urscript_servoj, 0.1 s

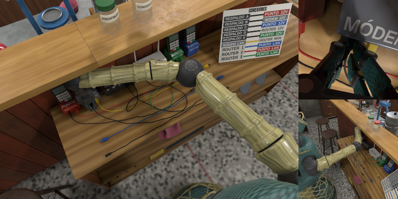R joints 92 2 84 61 -86 -86 65, 869 182 47, -1 -1 -100, -11 -99 1, 10. Torso joints 532. Base. Camera 293 189 958, 40 -26 -88, -59 -81 -3
servoj([1.5989, 0.0386, 1.4703, 1.0641, -1.4940, -1.5095, 1.1288])
rq_move(232)
set_torso([0.532])
set_base([0.000, 0.000, 0.0000])

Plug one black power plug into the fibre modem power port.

servoj([1.6106, 0.0341, 1.4608, 1.0469, -1.4900, -1.5002, 1.1148])
rq_move(255)
set_torso([0.525])
set_base([0.000, 0.000, -0.0005])
